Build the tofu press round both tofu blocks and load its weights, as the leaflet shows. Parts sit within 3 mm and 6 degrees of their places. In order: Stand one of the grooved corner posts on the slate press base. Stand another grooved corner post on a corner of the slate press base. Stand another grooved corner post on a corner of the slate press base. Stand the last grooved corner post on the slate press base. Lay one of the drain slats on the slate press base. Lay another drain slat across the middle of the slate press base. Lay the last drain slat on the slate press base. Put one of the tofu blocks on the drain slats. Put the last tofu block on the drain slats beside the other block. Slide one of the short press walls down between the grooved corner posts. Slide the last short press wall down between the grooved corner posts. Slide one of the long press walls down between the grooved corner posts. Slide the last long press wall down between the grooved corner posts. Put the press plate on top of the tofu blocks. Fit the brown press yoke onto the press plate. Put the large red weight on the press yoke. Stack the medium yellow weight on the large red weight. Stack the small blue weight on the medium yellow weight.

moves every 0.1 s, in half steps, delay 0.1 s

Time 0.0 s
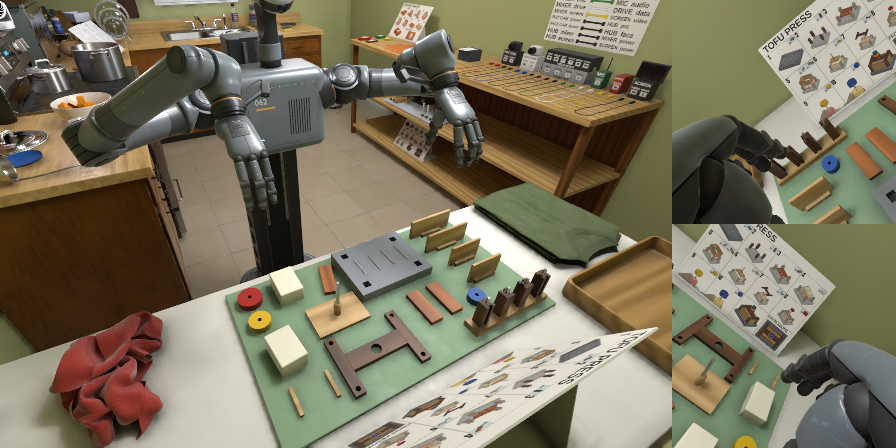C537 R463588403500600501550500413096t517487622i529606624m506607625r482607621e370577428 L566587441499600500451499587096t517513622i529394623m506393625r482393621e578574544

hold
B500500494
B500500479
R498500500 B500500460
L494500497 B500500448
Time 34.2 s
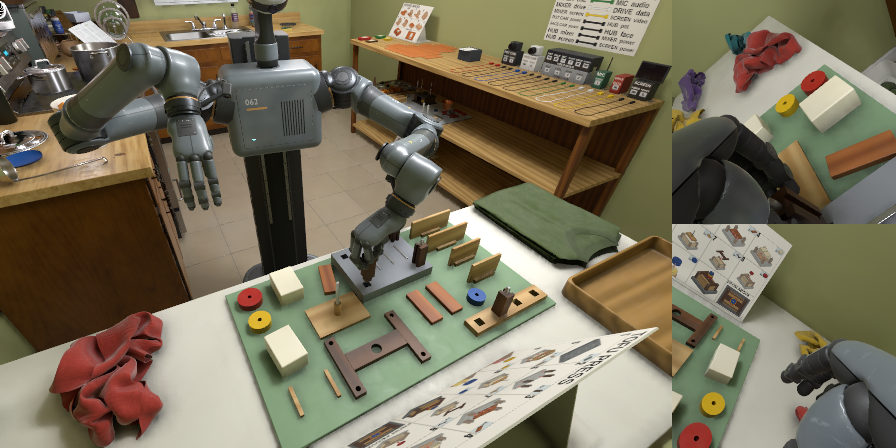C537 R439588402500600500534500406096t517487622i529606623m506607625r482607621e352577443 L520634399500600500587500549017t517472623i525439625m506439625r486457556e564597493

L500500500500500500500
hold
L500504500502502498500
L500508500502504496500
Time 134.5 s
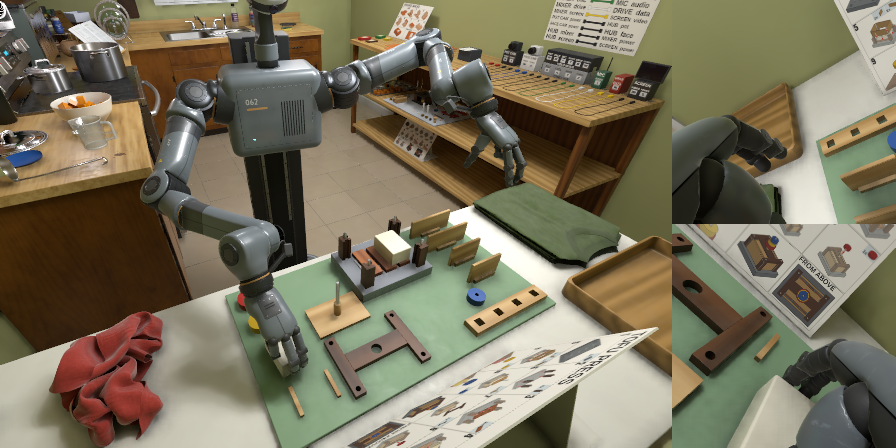C537 R480653355502600500558499418081t517498623i528595624m506595624r487541567e396614434 L595602443500600500431500572096t517513622i529394623m506393625r487460566e571552552

Rt501513501i499493501m500493500r500500497
Rt501512501r500500497
Rr500500497
Rr500500497
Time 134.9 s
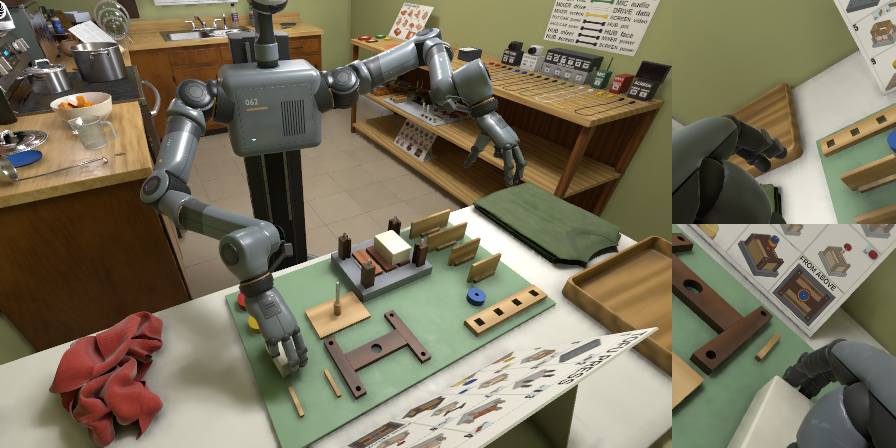C537 R480653355502600500558499418076t517501624i528593625m506593624r487541562e396614434 L595602443500600500431500572096t517513622i529394623m506393625r487460566e571552552

Rr500500497
hold
Ri500495500r500501497
hold
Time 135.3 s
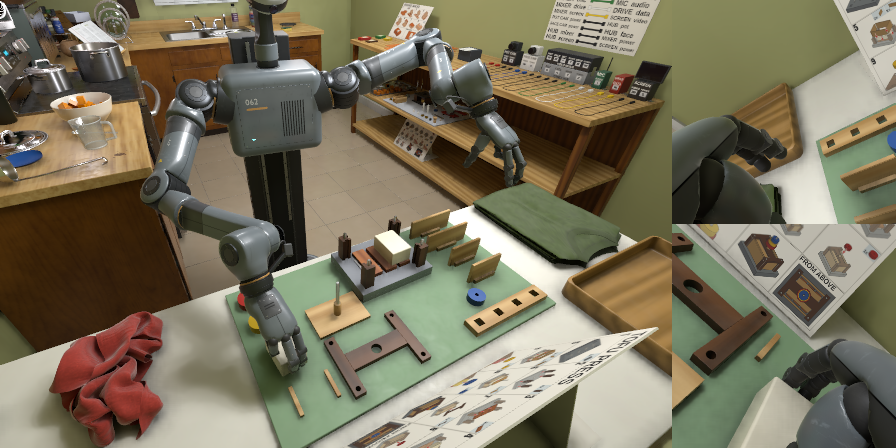C537 R480653355502600500558499419073t517502624i528591625m506592624r487541559e396614434 L595601443500600500431500572096t517513622i529394623m506393625r487460566e571552552

hold
Rt501510500i500495500m500495500r500501499
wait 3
Rt501506500i500498500m500498500
Rt501504500m500499500
Rt500502500i500500501r500500501
R500500500r500499503
R500484500i500498500
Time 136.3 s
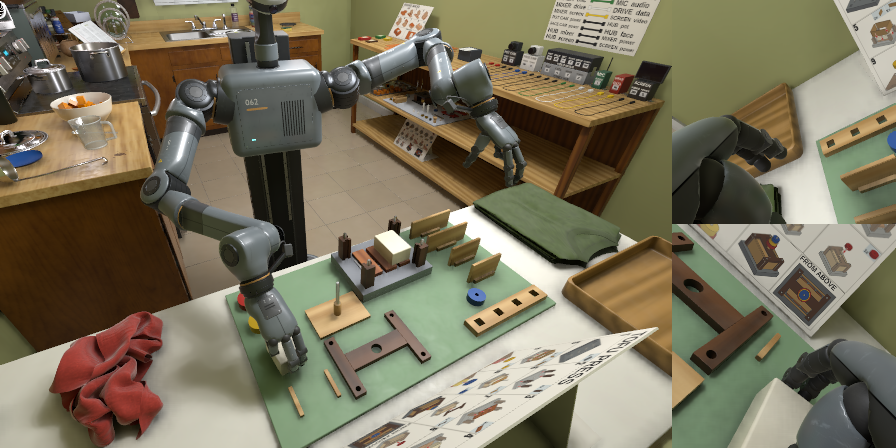C537 R480653355502600500558499419071t517503624i528591625m506591624r487542558e396614434 L595602443500600500431500572096t517513622i529394623m506393625r487460566e571552552

R502462502t501505500i500496500m500498500
R511434511
R520414526500502500500i500497500m500497500e499474486
R532408545e503474486
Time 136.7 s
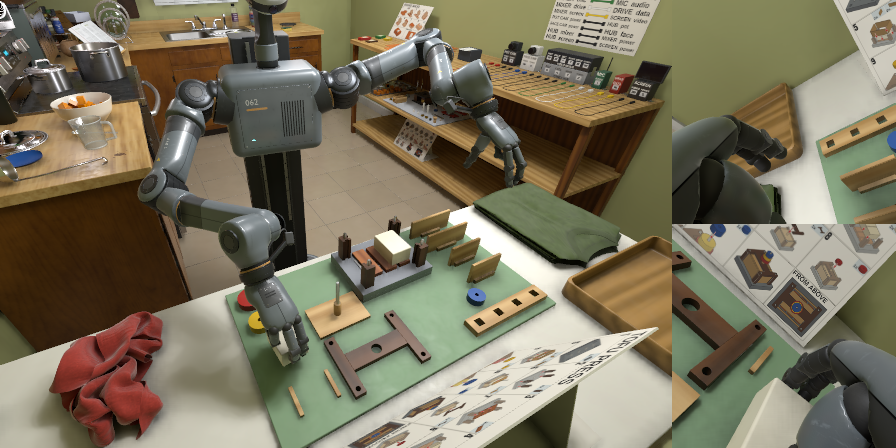C537 R482641358502600500557499418071t517503623i528590625m506591625r487541560e396610432 L595602443500600500431499572096t517513622i529394623m506393625r487460566e571552552

R543416558500502500500e513480489
R552430567500504500500
R556438573
R557448577502504500500
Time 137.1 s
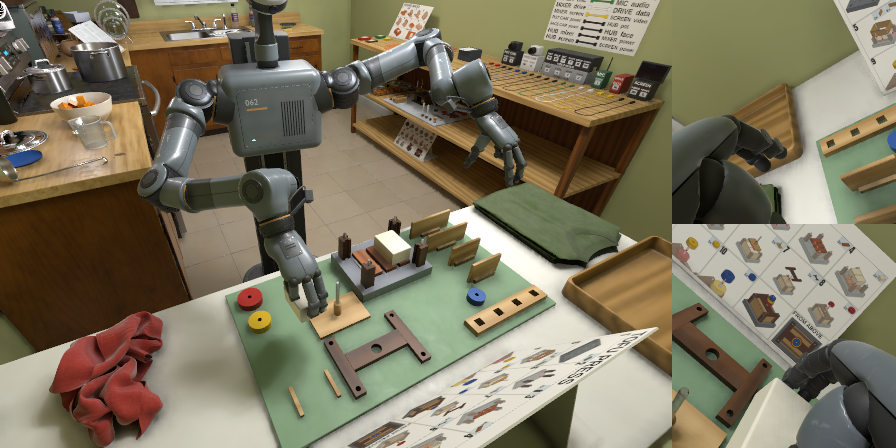C537 R492625372502600500556499417070t517503623i528590625m506590625r487541560e400607430 L595602443499600500431499572096t517513622i529394623m506393625r487460566e571552552

R561454582
R561462584500504500500
R563468584
R565480586500504502500
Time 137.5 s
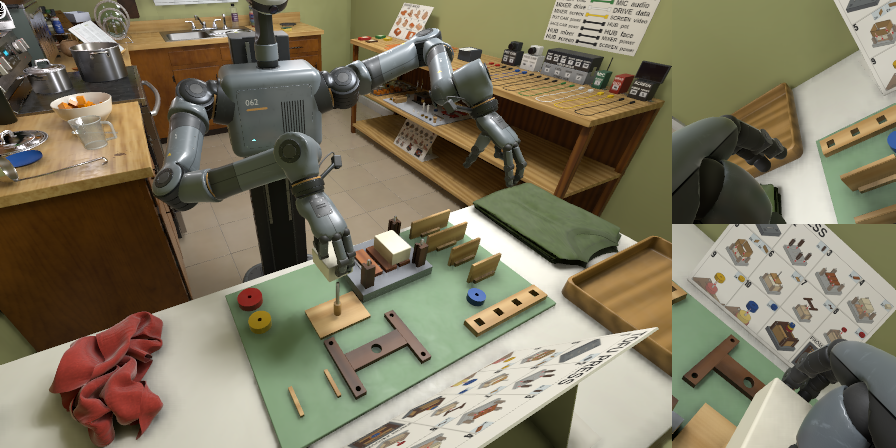C537 R506617390502600500553499415070t517503623i528590625m506590625r487541560e410606430 L595602443500600500431499572096t517513622i529394623m506393625r487460566e571552552

R564488588e556492507
R564502588500504500500e553496511
R563516586
R554538573500502500500t499505501
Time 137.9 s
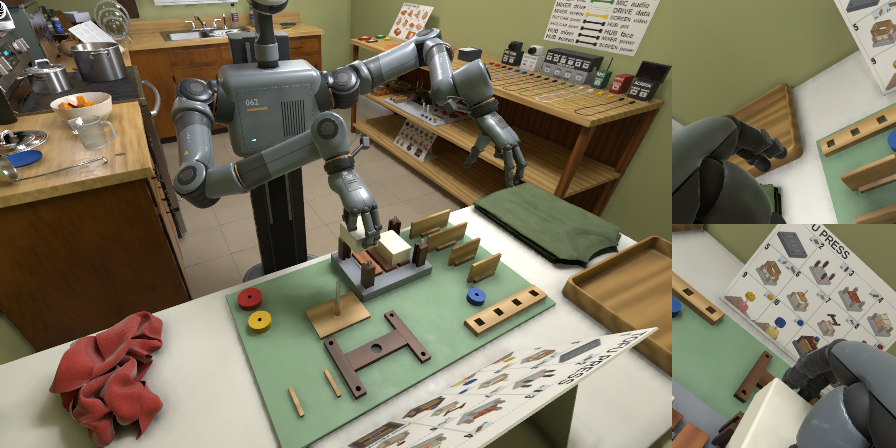C537 R518617407501600500551499414070t517503623i528590625m506590625r487541560e420606431 L595602443500600500431499572096t517513622i529394623m506393625r487460566e571552552

R541556556
R523558534502502500500
R509544515
R502524504
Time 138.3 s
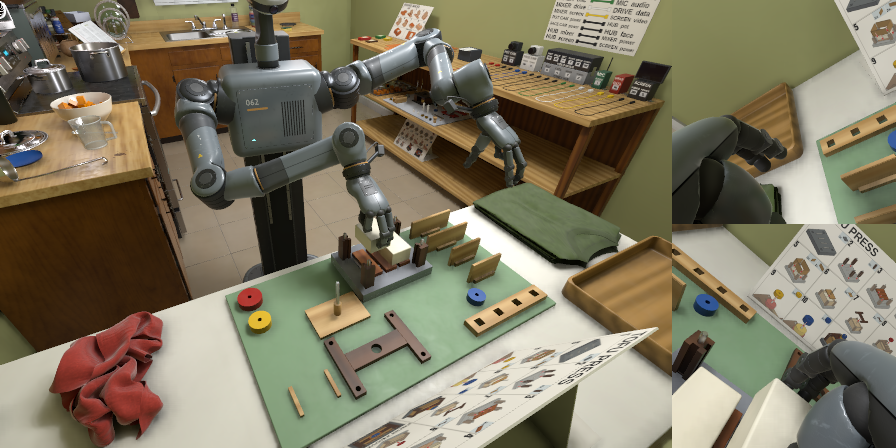C537 R526628418501600501550500413070t516503624i528590625m506590625r487541560e427610436 L596602443499600500431499572096t517513622i529394623m506393625r487460566e571552552

hold
hold
hold
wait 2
R496498500
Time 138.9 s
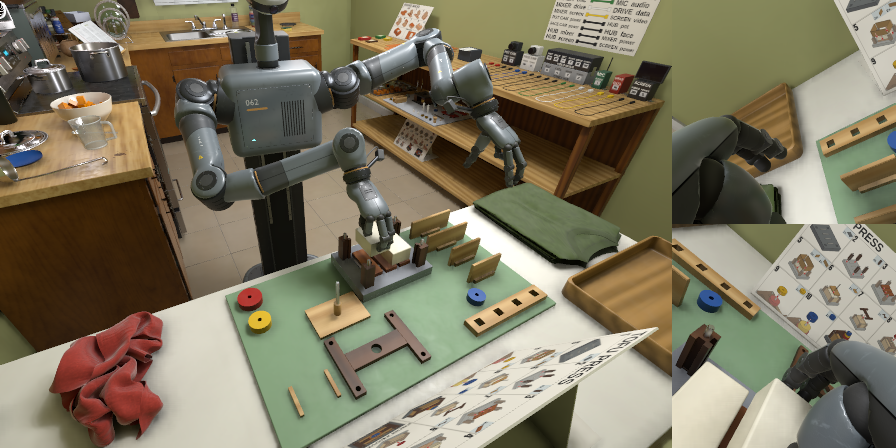C537 R526630418501600501550500413070t516504624i528590625m506590625r487541560e426611437 L595602443499600500431499572096t517513622i529394623m506393625r487460566e571552552

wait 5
R500498500
Rt501505500i501498500m499498500
hold
hold
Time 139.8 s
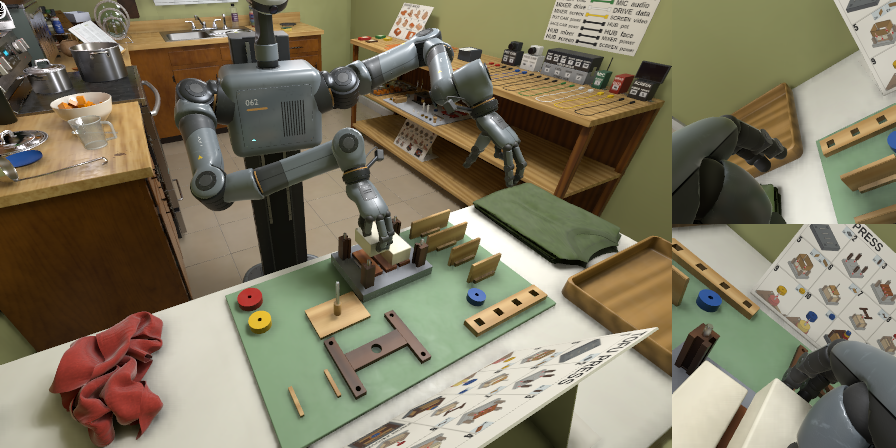C537 R526630418501600501550500413070t517504624i528590625m506590625r487541560e426611436 L595602443499600500431499572096t517513622i529394623m506393625r487460566e571552552

hold
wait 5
Ri501497500m499498499
hold
hold
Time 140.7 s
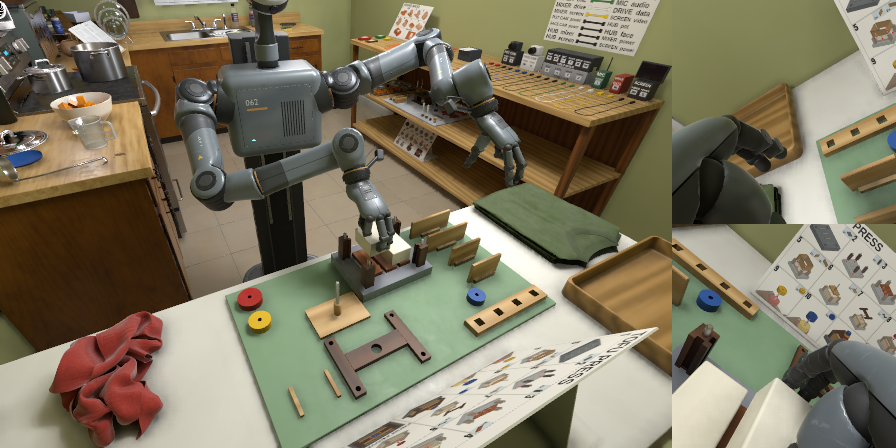C537 R526630418501600501550500413070t517504624i528590624m506590624r487541560e426611436 L595602443499600500431499572096t517513622i529394623m506393625r487460566e571552552

hold
hold
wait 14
R500504500e497492494
R500508498e495488491
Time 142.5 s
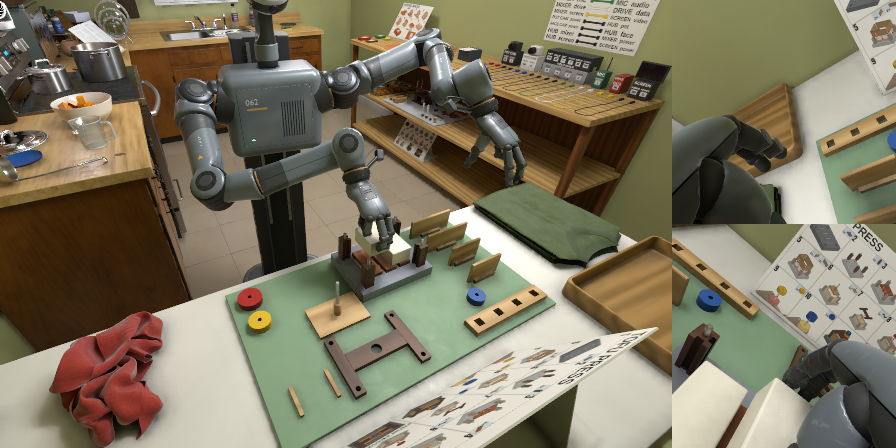C537 R526630418501600501550500413070t517504624i528590624m506590624r487541560e426611436 L595602443499600500431499572096t517513622i529394623m506393625r487460566e571552552

R500514498500500502500e496494496
R500522500
R502532502
R502538502
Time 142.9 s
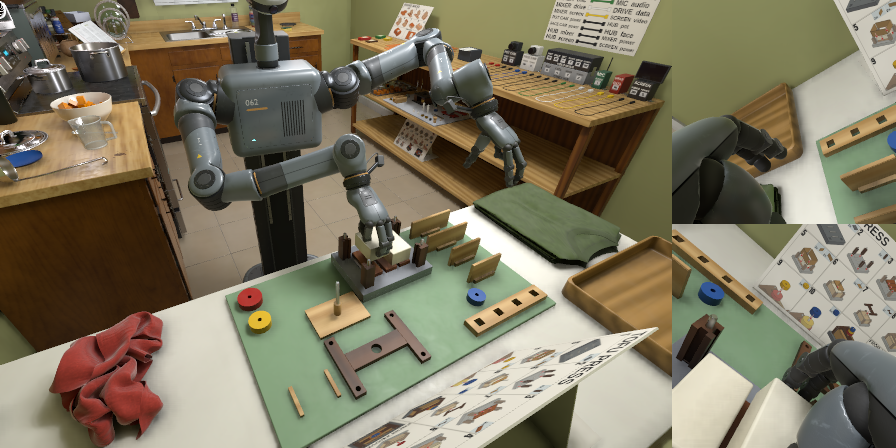C537 R526634418500600501549501413070t517504624i528590624m506590624r487541560e425610436 L595602443499600500431499572096t517513622i529394623m506393625r487460566e571552552

R500536502
R498528500
R500518500
R500508500
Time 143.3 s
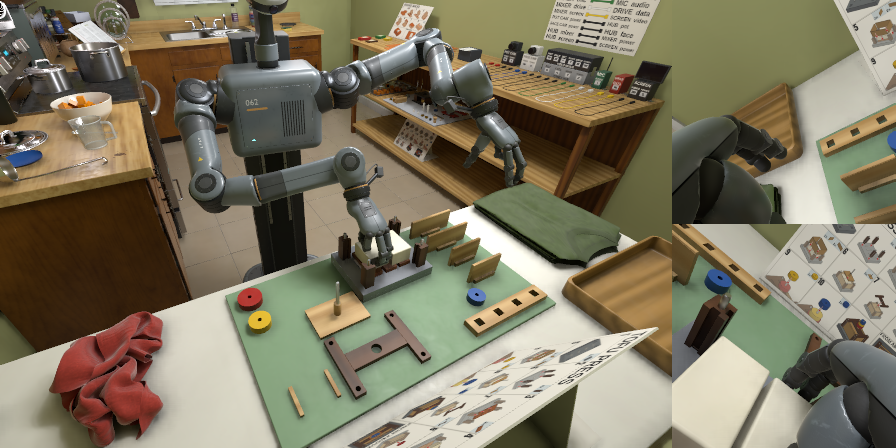C537 R526642418500600501549501413070t517504624i528590624m506590624r487541560e424614437 L595602443499600500431499572096t517513622i529394623m506393625r487460566e571552552

R500502502
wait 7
R500500500t500502500i501498500
Rt500501500i500499500m500499500
R500498500t500499500i500501500m500501500
Rt500499500i500502500m500502500
Rt500498500i500503500m500503500
Rt500497500i500503500m500503500
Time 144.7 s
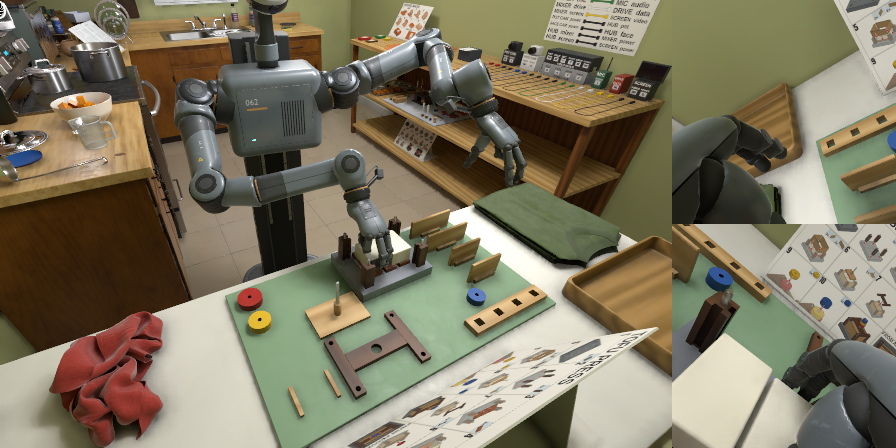C537 R526642418500600501550501413075t517501624i528593624m506593624r487541560e424614437 L595602443499600500431499572096t517513622i529394623m506393625r487460566e571552552

Rt500492500i501508500m500507500r500499502
Rt500488499i501508501m500512501r500499504
Rt500489498i501508500m500512500r500499505
Ri501505499m500508500r500500504
Ri500504499r500500503
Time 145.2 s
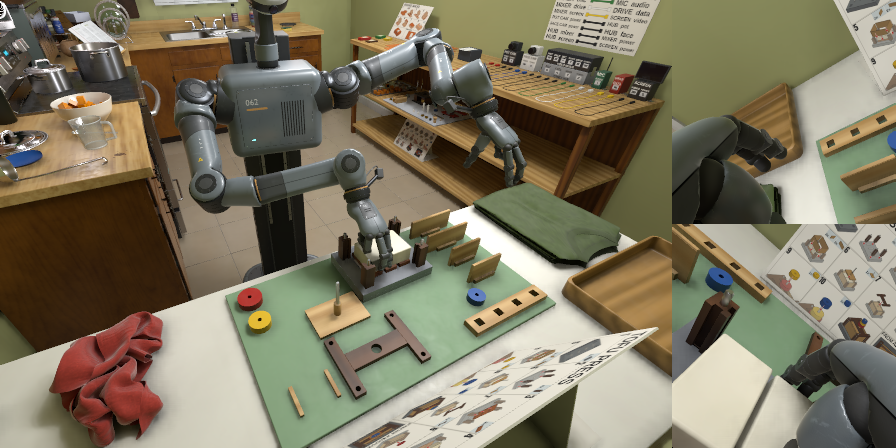C537 R526642418500600501550501413096t517490623i529602625m506604625r487540563e424614437 L595602443499600500431499572096t517513622i529394623m506393625r487460566e571552552

hold
hold
hold
hold
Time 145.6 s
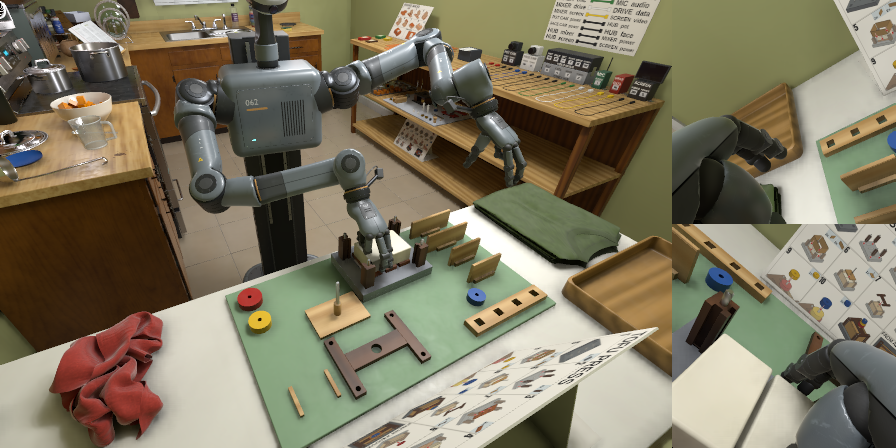C537 R526642418500600501550501413096t516488622i529606623m506607624r487540566e424614437 L595602443499600500431499572096t517513622i529394623m506393625r487460566e571552552

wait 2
R498498500
hold
R500498500
R500498500
R500496500
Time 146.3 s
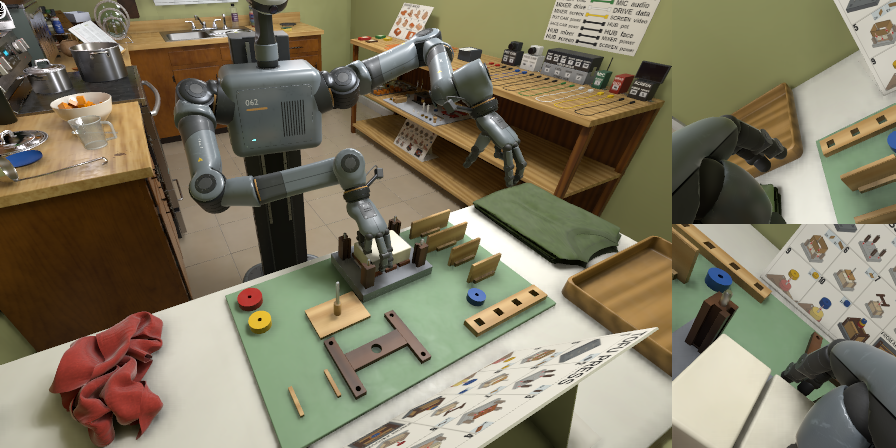C537 R526642418500600501550501413096t516488622i529606623m506607624r487540566e424614437 L595602443499600500431499572096t517513622i529394623m506393625r487460566e571552552

hold
hold
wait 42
R500482502 L495516493500502500500t500492502i499510501m500505500
R498460500 L491536485500508500500t500486502i499515501m500511500
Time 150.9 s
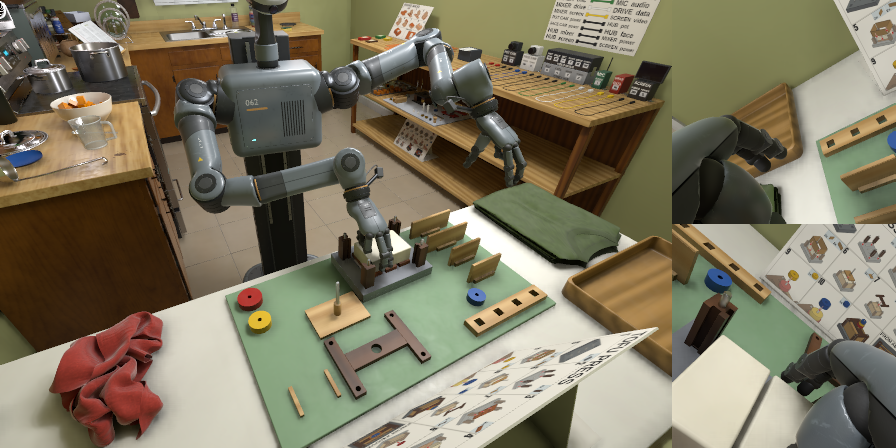C537 R526642418500600501550501413096t516488622i529606623m506607624r487540566e424614437 L595602443499600500431499572096t517513622i529394623m506393625r487460566e571552552

R490442495 L486560475500514500500t500486501i499514501m500512500
R479432488e491474483 L483576466500516500500i499512500m500512500
R458428478502502500500e476476480 L479590464500518500500i499512500m500512500
R437430468502504500500e460482478 L479592462500520500500i499511500m500512500
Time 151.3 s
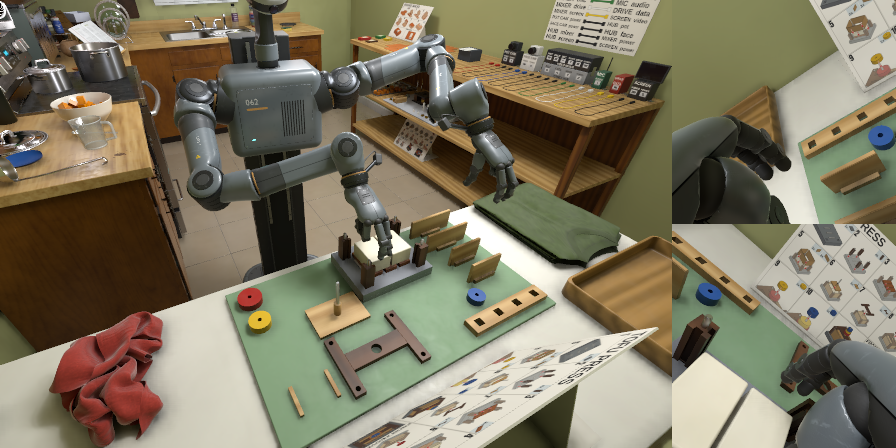C537 R523628416500600501550500413096t516488622i529606623m506607624r487540566e422609434 L592616437499600501439499579070t517497626i527413625m506408625r487460566e575558546

R421436463500506500500 L481590466500518500500t500498498i499512500m500512500
R417444460500506500500 L483582470498516500500t500492500i500505500m500512500
R413450458500506500500 L488564479498512500500t500488500i500505500m500511500
R412454456500506502500 L493542489t500488500i500503500m500505500
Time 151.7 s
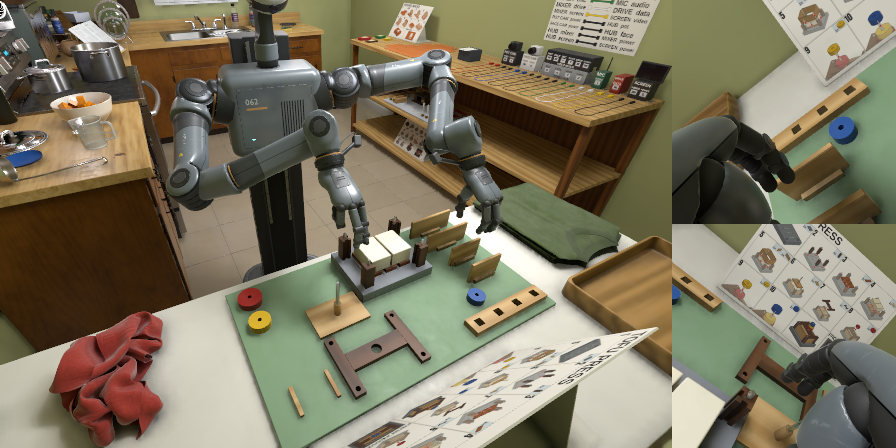C537 R506615408501600501546500411096t516488622i529606623m506607624r487540566e410607430 L588635430499600501450499586052t517492624i526425625m506423625r487460566e578568540

R410458456500506502500 L496520496t500490500i500503500m500503500
R409460458500506500500 Lt500499500i500503500m500502500e500498498
R407464458500506500500 Lt500498499i500504499m500504499r500499498
R408468456 L500498500500502500500t500497500i500501500m500501500r500500501
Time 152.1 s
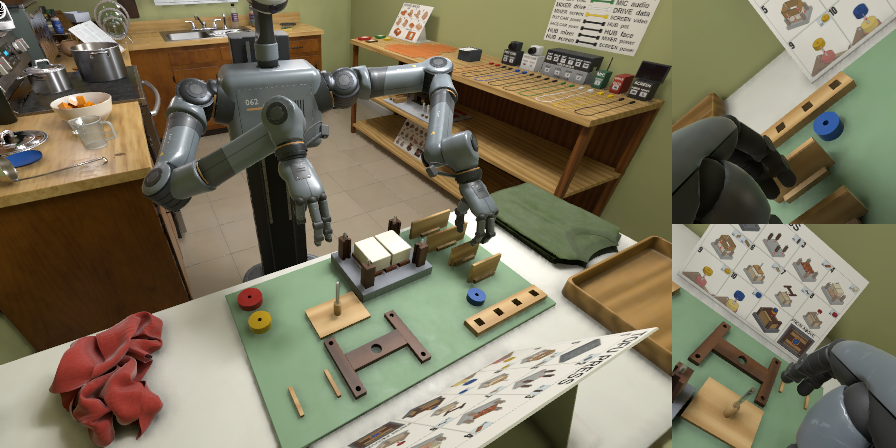C537 R486605398502600500542499409096t516488622i529606623m506607624r487540566e396606430 L588639429499600500451499587038t517483624i526428625m506428625r487460566e578568539

R408470454500506500500e435488504 Lt500496500i500501500m500501500r500500501
R406472453500506500500 L500500500t500495500i500501500m500501500r500500499
R404476453500506502500 Lt500499500i500499500m500499500r500500501
R406482455500506502500 Lr500500501
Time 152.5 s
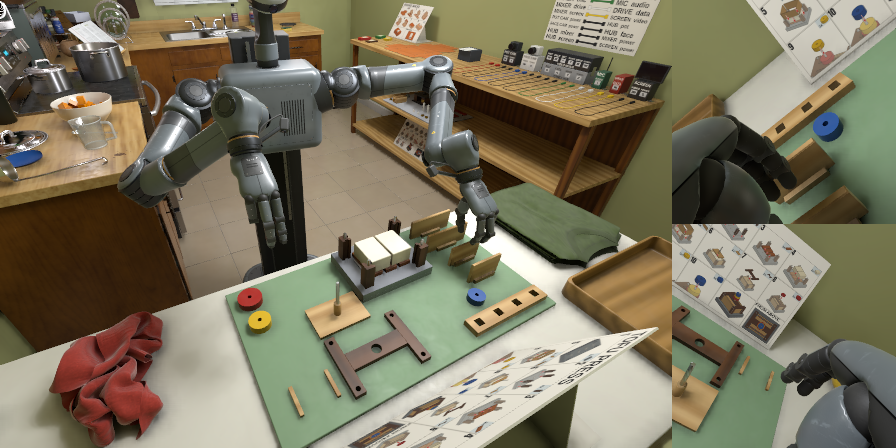C537 R468600389502600500539499408096t516488622i529606623m506607624r487540566e385605431 L588639429499600501451499587033t517479624i526430625m506429624r487460566e578568539

R410490456500506500500 Lr500500501
R417500460500506500500
R440512471
R467520483
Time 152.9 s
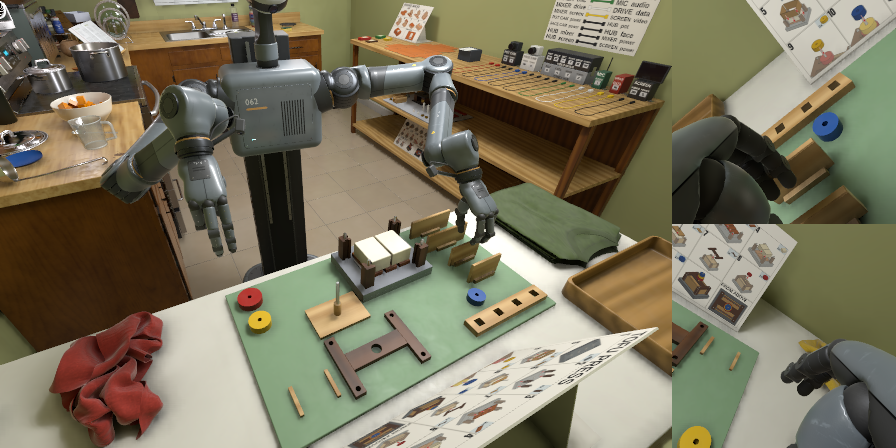C537 R446598379502600500534499406096t516488622i529606623m506607624r487540566e372605436 L587639429499600501451499587034t517479624i526428625m506428624r487460567e578568539

R487514493500502500500
hold
hold
hold
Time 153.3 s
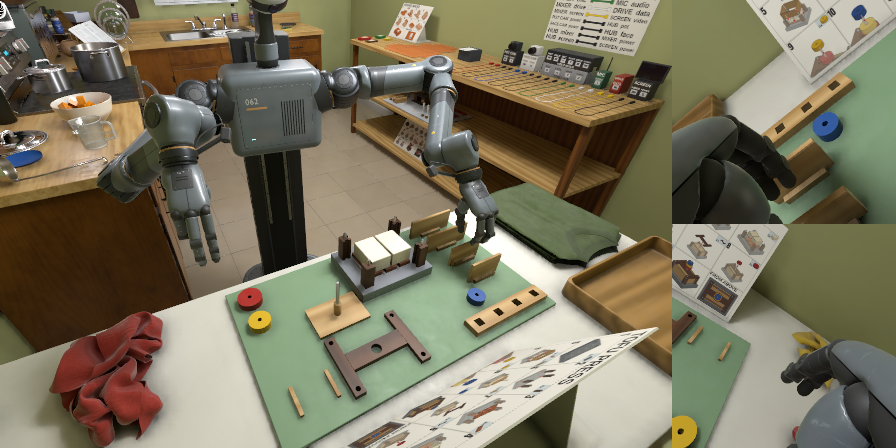C537 R443600377502600500534499406096t516488622i529606623m506607624r487540566e370606437 L587639429499600501451499587034t517479624i526428625m506428624r487460567e578568539

hold
hold
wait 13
L500510500t500496500i500503500m500503500
L498520500t500495500i500505500m500505500
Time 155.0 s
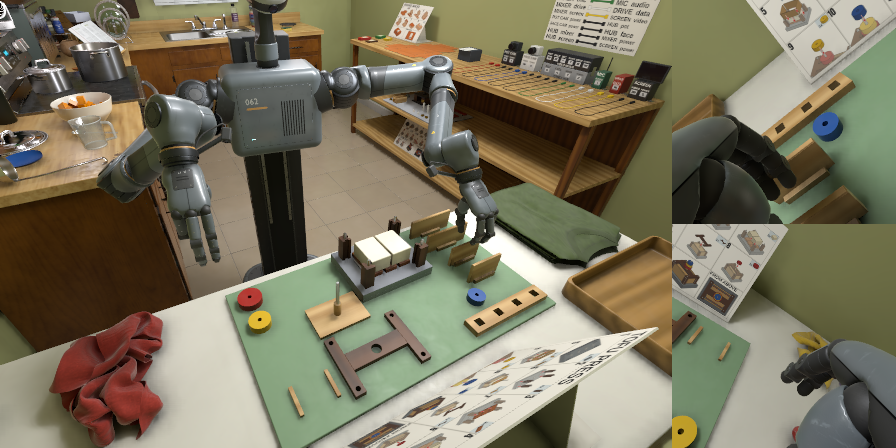C537 R444600377502600500534499406096t516488622i529606623m506607624r487540566e370606437 L587639429499600501451499587034t517479624i526428625m506428624r487460567e578568539

L498526500t500495500
L500526500t500496500i500505500m500505500
L500520500t500496500i500505500m500505500
L500514500t500496500i500505500m500505500
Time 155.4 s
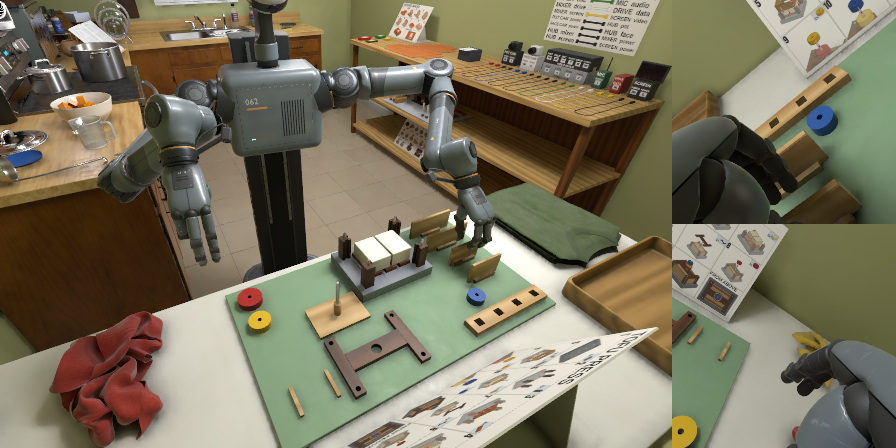C537 R444600377502600500534499406096t516488622i529606623m506607624r487540566e370606437 L587645429499600501451499587023t517473624i525434625m506434625r487460567e578571538

L500510502t500496500i500505500m500505500
L500506502t500496500i500505500m500505500
Lt500496500i500505500m500505500
L500500500t500496500i500505500m500505500
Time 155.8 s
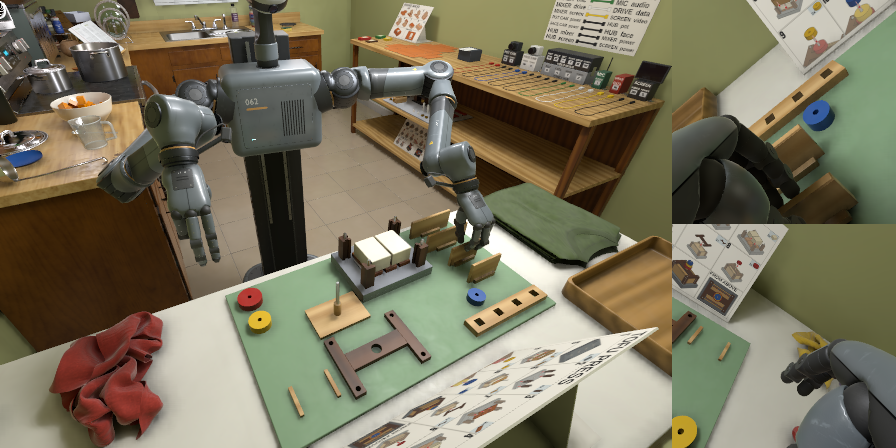C537 R444600377502600500534499406096t516488622i529606623m506607624r487540566e370606437 L587646429499600501451499587012t517468624i525440625m506440625r487460567e578572538

Lt499495500i500505500m500505500
Lt499495500i499505500m500505500
Lt500497499i500502499m500502499
Lt501489496i500505497m500504497r500500498
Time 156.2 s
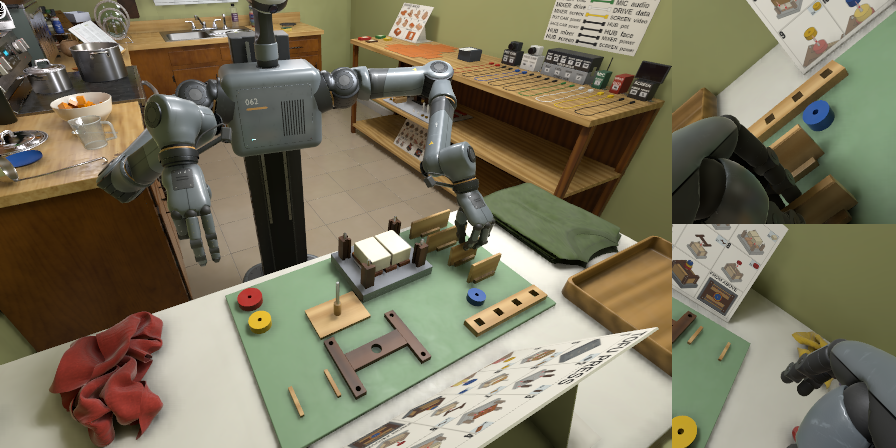C537 R443600377502600500534499406096t516488622i529606623m506607624r487540566e370606437 L587646429499600501451499587005t517466624i524444625m506444625r487460567e578572538

Lt502482493i499508496m500507495r500500497
Lt503480492i499509496m500509495
Li499510497r500500497
Lr500500497
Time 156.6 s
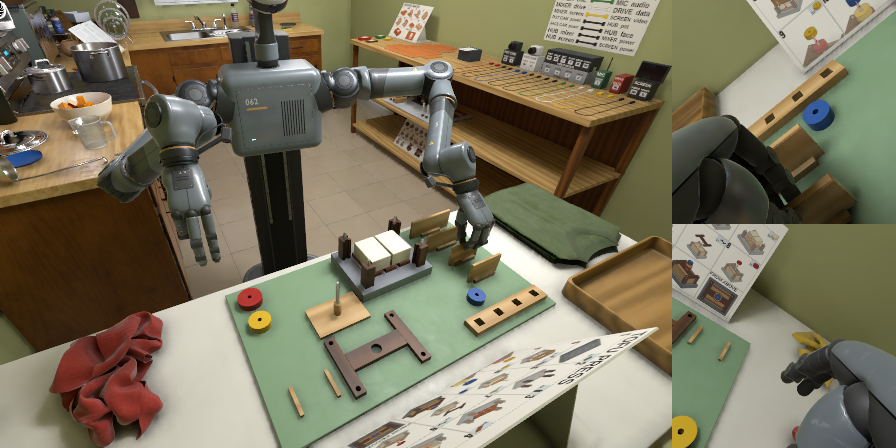C537 R444600377502600500534499406096t516488622i529606623m506607624r487540566e370606437 L587647429499600501451499587003t517464623i524445624m506445624r487460564e578572538

Lt502482494i499510496
Lr500500497
hold
hold
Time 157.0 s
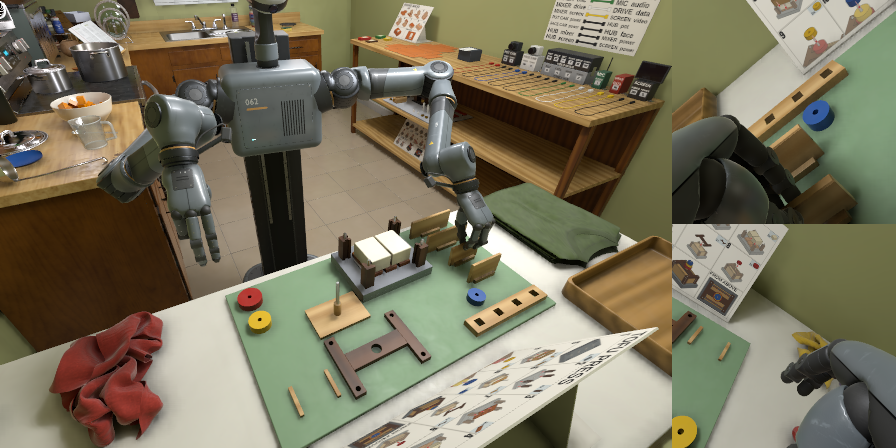C537 R444600377502600500534499406096t516488622i529606623m506607624r487540566e370606437 L587647429499600501451499587003t517464623i524445624m506445624r487460560e578572538

Lt503482493r500499498
L500494500
L500476500
L496456502498502498500r500499498
R500500502 L490440503498508498500
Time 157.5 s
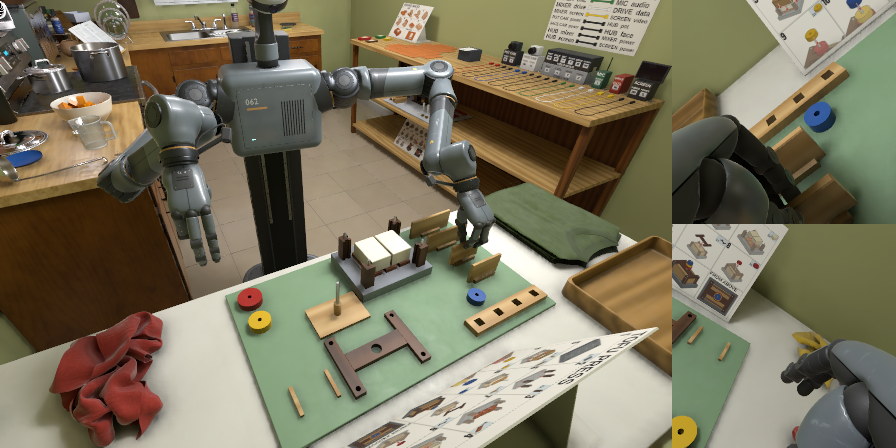C537 R444600377502600500534499406096t516488622i529606623m506607624r487540566e370606437 L587643429499600500452500588003t517464623i524445624m506445624r487459558e578570539

L486432503496518498500
L478438502494528495500
L473452506492532495500
L473462506490534497500
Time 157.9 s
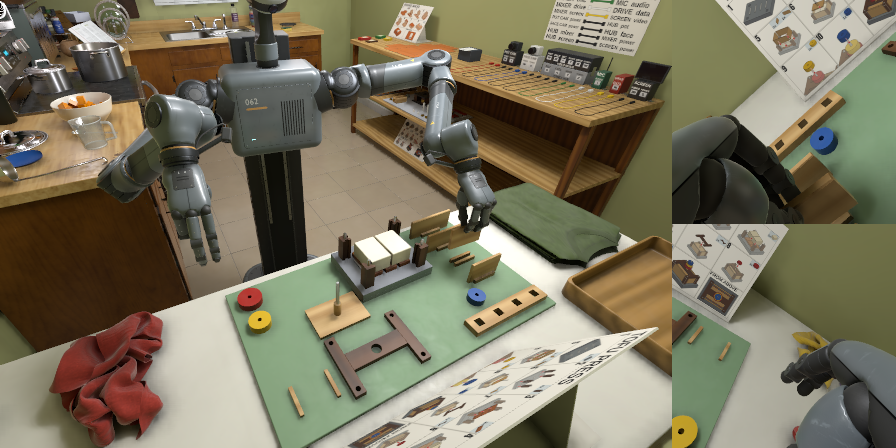C537 R444600378502600500534499406096t516488622i529606623m506607624r487540566e370606437 L583630429502600496466504594003t517464623i524445624m506445624r487458556e576562544

L473470506492536497500
L474472504492536497500
L474476504490536497500
L473480506490536499500
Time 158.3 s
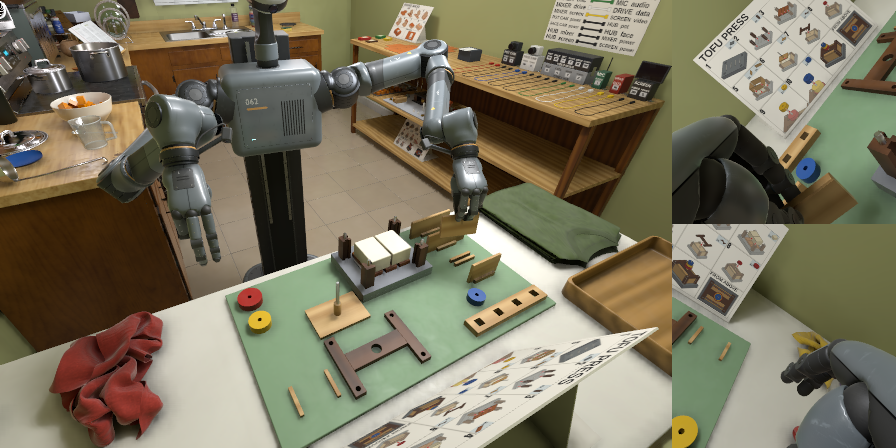C537 R444600378502600500534499406096t516488622i529606623m506607624r487540566e371606437 L578624430503599490489510599003t517464623i524445624m506445624r487458556e575558547

L473482506490536499500
L475482506490534499500
L475486506492534501500
L475488506492536501500
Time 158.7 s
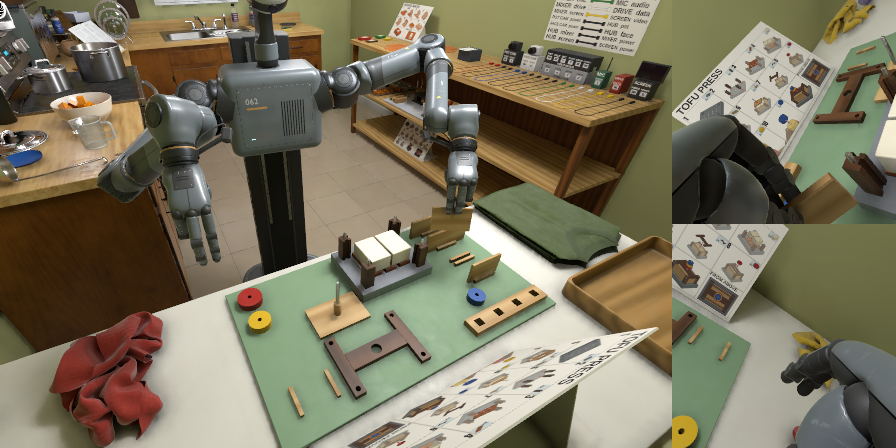C537 R444600378502600500534499406096t516488622i529606623m506607624r487540566e371606437 L572619431499598480519519596003t517464623i524445624m506445624r487458556e573555550

L474488504492536501500
L476488504492536503500
L474492504492536503500
L474492504492536503500
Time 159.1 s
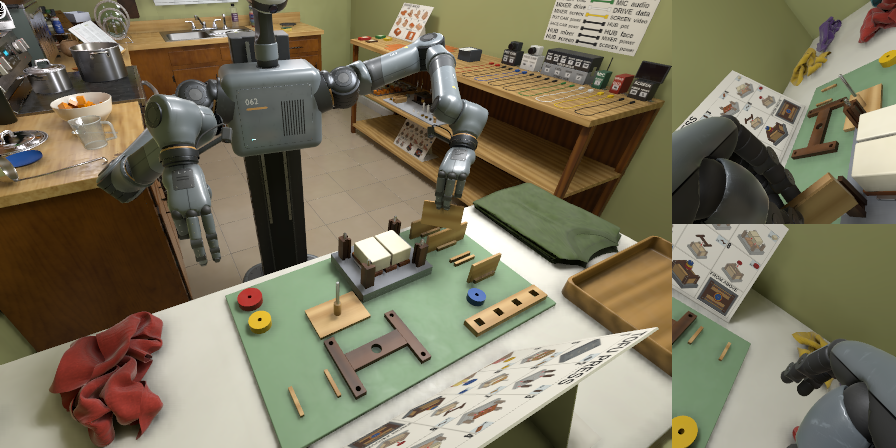C537 R444600378502600500534499406096t516488622i529606623m506607624r487540566e371606437 L567617432493597475541525588003t517464623i524445624m506445624r487458556e573555549

L474494504491538505500
L476496504491538505500
L476498504493536505500
L476500504493536507500
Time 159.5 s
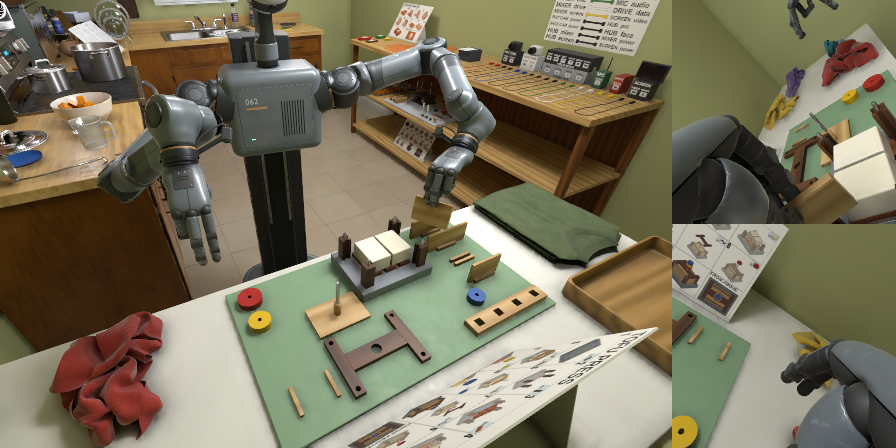C537 R444600378502600500534499406096t516488622i529606623m506607624r487540566e370606437 L560615433481594472565534569003t517464623i524445624m506445624r487458556e575558545

L476504504493536507500
L478508504495532508500e509520469
L482512502495528506500
L486516501498520504500
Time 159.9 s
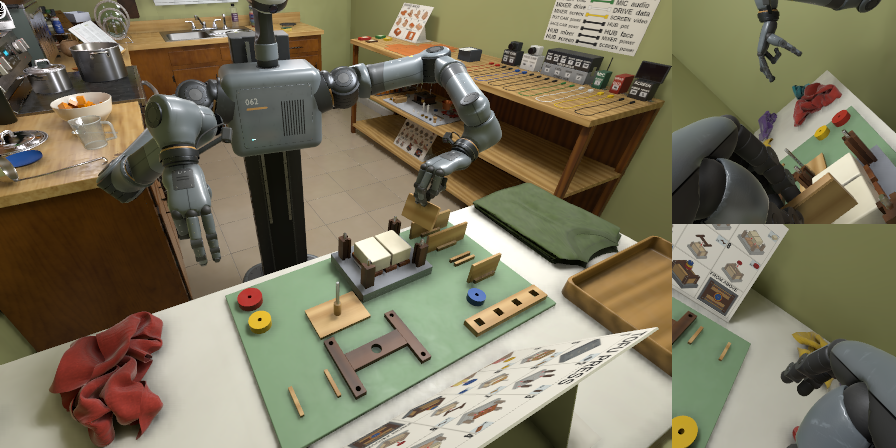C537 R444600378502600500534499406096t516488622i529606623m506607624r487540566e371606437 L555616434469591473578540549003t517464623i524445624m506445624r487458556e577563539

L492518501500512502500
hold
hold
L500500502500500500500
